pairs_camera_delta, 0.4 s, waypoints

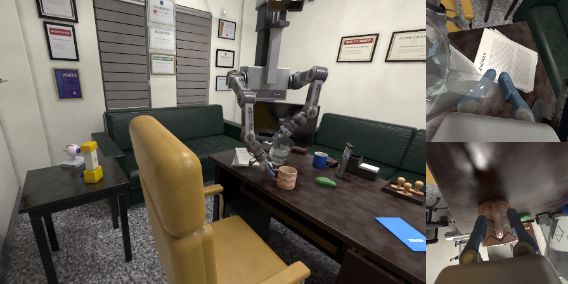R 331 170 1156, 59 81 5, 32 -29 90, 34. L 383 -23 1280, -71 61 34, 0 -49 87, 5. Base. Camera 578, 4 -95 -32

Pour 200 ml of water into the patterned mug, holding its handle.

R: position x=+3 y=+4 z=+0 rotation rx=-0.3 ry=+0.5 rz=+0.4 grip=-26 | L: position x=+3 y=+4 z=-42 rotation rx=+13.5 ry=+0.1 rz=+0.8 grip=-5 | base forward=-1 left=+0 turn_left=+0.0
